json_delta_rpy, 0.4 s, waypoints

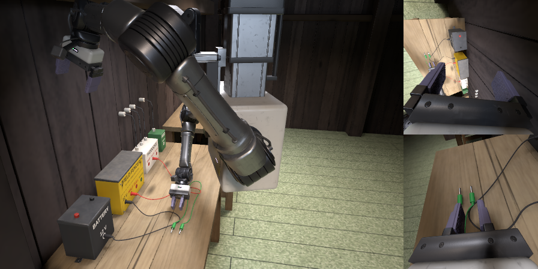R 217 -244 70, 26 83 -49, 96 -29 0, 28. L 486 31 735, 38 -18 -91, 79 -45 42, 94. Base. Camera 243 834 887, -12 -91 -39, -99 13 0

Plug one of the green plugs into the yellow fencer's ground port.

{"right": {"position": {"x": 9.4, "y": 38.6, "z": -18.7}, "rotation": {"roll": 0.0, "pitch": 0.0, "yaw": 8.5}}, "left": {"position": {"x": 0.0, "y": 0.1, "z": -0.4}, "rotation": {"roll": 0.2, "pitch": 0.2, "yaw": 0.3}}}
